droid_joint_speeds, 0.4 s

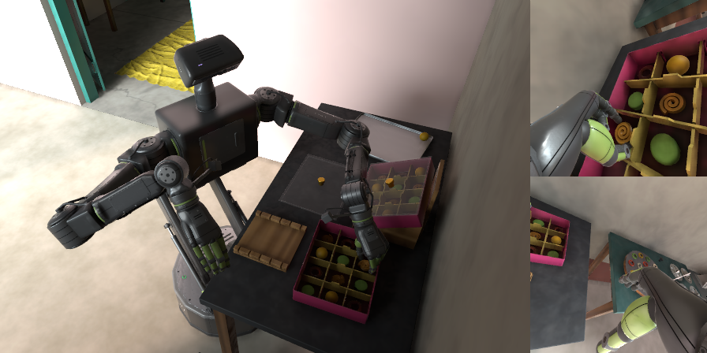R joints 98 64 -63 123 -100 97 -124, 424 -251 237, 0 0 -100, 100 0 0, 96, tips 15 -12 123, 21 106 124, 4 106 125, -13 107 122, -28 104 102. L joints 75 36 -76 88 50 -64 40, 617 142 32, 8 4 -100, -97 25 -6, 23, tips 14 -18 124, 15 -69 126, 7 -44 66, -10 -42 59, -22 -41 54. Torso joints 329. Base. Camera 985 -504 1053, -58 44 -69, 61 79 -2

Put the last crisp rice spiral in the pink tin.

[0.00, 0.00, 0.00, 0.00, 0.00, 0.00, 0.00, 0.00, 0.000, 0.000, 0.000, 0.000, 0.000, 0.000, 0.000, 0.000, 0.000, 0.000, 0.000, 0.000, 0.000, 0.000, 0.000, 0.04, 0.00, 0.02, 0.01, 0.03, -0.05, -0.01, 0.71, 0.000, 0.019, 0.001, -0.002, -0.020, 0.003, 0.000, 0.000, 0.000, 0.000, 0.000, 0.000, 0.000, 0.000, 0.000, 0.000, 0.000, 0.000, 0.000]
